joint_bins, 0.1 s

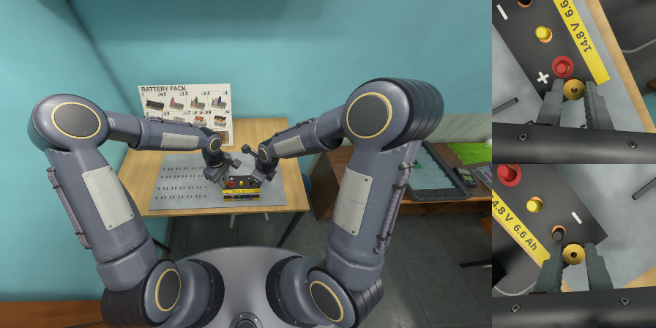R joints -25 38 -8 113 -17 28 -24, 421 -59 101, 10 14 -98, 84 -54 0, 23. L joints 2 43 22 105 -34 48 -80, 422 73 101, -10 -15 -98, -84 54 0, 22. Torso joints 538. Base. Camera 46 -2 742, 59 -2 -81, -3 -100 0

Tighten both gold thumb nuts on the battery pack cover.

128 128 128 128 128 128 128 88 128 128 128 128 128 128 128 85 128 128 128 128
